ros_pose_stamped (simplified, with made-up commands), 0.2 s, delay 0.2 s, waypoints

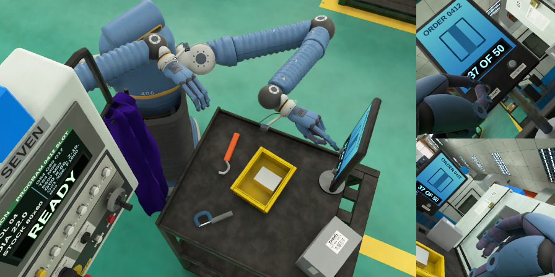R 411 220 250, 55 35 -76, 67 36 65, 55, tips 15 6 144, 23 76 142, 6 76 142, -10 77 137. L 549 613 118, 52 52 -68, -48 -48 -73, 0, tips 35 -90 106, 30 -118 142, 5 -31 68, -9 -29 61. Camera 1057 198 1209, -47 3 -88, 12 99 -3
right_pose: {position: {x: 0.4108, y: 0.2199, z: 0.2505}, orientation: {x: 0.472, y: 0.811, z: 0.309, w: 0.156}}
right_gripper: {position: 0.0549}
right_thumb: {thumb_x: 0.0147, thumb_y: 0.0064, thumb_z: 0.1436}
right_index: {index_x: 0.0234, index_y: 0.0761, index_z: 0.1423}
right_middle: {middle_x: 0.0061, middle_y: 0.0763, middle_z: 0.1420}
right_ring: {ring_x: -0.0103, ring_y: 0.0772, ring_z: 0.1374}
left_pose: {position: {x: 0.5492, y: 0.6127, z: 0.1180}, orientation: {x: -0.846, y: 0.352, z: -0.153, w: 0.369}}
left_gripper: {position: 0.0000}
left_thumb: {thumb_x: 0.0351, thumb_y: -0.0899, thumb_z: 0.1064}
left_index: {index_x: 0.0297, index_y: -0.1179, index_z: 0.1418}
left_middle: {middle_x: 0.0053, middle_y: -0.0307, middle_z: 0.0678}
left_ring: {ring_x: -0.0088, ring_y: -0.0286, ring_z: 0.0612}

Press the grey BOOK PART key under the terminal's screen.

right_pose: {position: {x: 0.4101, y: 0.2196, z: 0.2508}, orientation: {x: 0.473, y: 0.810, z: 0.308, w: 0.157}}
right_gripper: {position: 0.0545}
right_thumb: {thumb_x: 0.0147, thumb_y: 0.0058, thumb_z: 0.1434}
right_index: {index_x: 0.0234, index_y: 0.0754, index_z: 0.1423}
right_ring: {ring_x: -0.0103, ring_y: 0.0773, ring_z: 0.1374}
left_pose: {position: {x: 0.5526, y: 0.6185, z: 0.1180}, orientation: {x: -0.846, y: 0.355, z: -0.152, w: 0.369}}
left_thumb: {thumb_x: 0.0351, thumb_y: -0.0898, thumb_z: 0.1064}
left_index: {index_x: 0.0297, index_y: -0.1180, index_z: 0.1418}
left_middle: {middle_x: 0.0053, middle_y: -0.0299, middle_z: 0.0679}
left_ring: {ring_x: -0.0087, ring_y: -0.0289, ring_z: 0.0617}
